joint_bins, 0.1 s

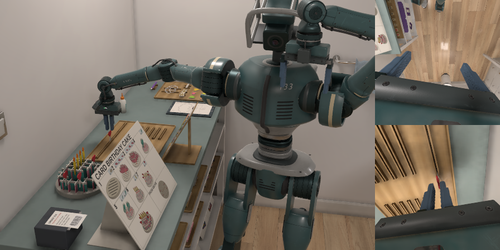R joints 102 123 -115 52 -86 74 -83, -23 -777 81, -1 0 -100, 23 -97 0, 13. L joints 159 36 -113 97 -34 105 -123, 314 161 540, 0 0 -100, 0 100 0, 110. Torso joints 485. Base. Camera 1588 440 1001, -81 -41 -42, -45 89 -1

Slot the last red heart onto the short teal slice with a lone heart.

132 128 124 125 129 126 125 29 128 128 128 128 128 128 128 255 128 128 128 128
